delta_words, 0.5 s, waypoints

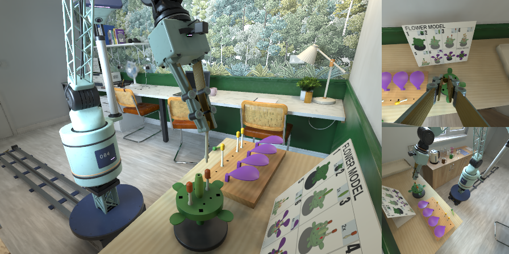R 29 170 458, 28 92 -29, -73 1 -68, 14. Camera 493, -2 37 93, 100 4 0

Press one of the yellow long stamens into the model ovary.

R left 13 down 70 near 55 tipnear 1 close 14
